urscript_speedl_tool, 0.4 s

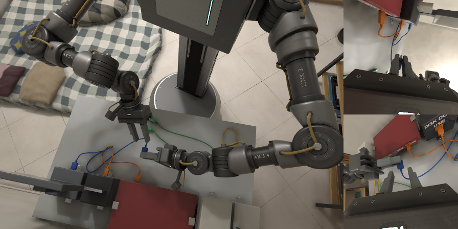R -107 722 178, 20 70 -69, -89 42 17, 38. L -96 752 121, -89 42 17, -41 -91 9, 10. Base. Camera 885, 0 94 35, 100 0 0

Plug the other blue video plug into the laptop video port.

speedl(in_tool([0.000, -0.001, 0.041, 0.01, 0.02, -0.03]), a=5) # right
rq_move(168) # right
speedl(in_tool([0.000, 0.000, 0.000, 0.00, 0.00, 0.00]), a=5) # left
rq_move(255) # left
set_base([0.000, 0.000, 0.000])
